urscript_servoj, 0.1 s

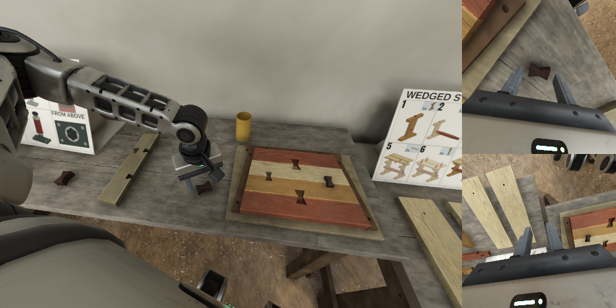R joints 92 78 -80 118 -84 100 24, 359 -340 976, 1 1 -100, -29 96 0, 29. L joints 97 57 -120 128 78 -68 -60, 328 216 819, 0 0 -100, -75 67 0, 60. Torso joints 371. Base. Head 24 48. Camera 112 32 1243, 61 27 -74, 41 -91 0
servoj([1.6090, 1.3655, -1.4028, 2.0599, -1.4654, 1.7408, 0.4149]) # right
rq_move(187) # right
servoj([1.6957, 0.9967, -2.1002, 2.2277, 1.3578, -1.1945, -1.0467]) # left
rq_move(116) # left
set_torso([0.371])
set_base([0.000, 0.000, 0.0000])
set_head([0.4187, 0.8368])

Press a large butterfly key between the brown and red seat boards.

servoj([1.6667, 0.9877, -2.1096, 2.2130, 1.3272, -1.1732, -1.0365]) # left
set_base([0.000, 0.000, 0.0001])
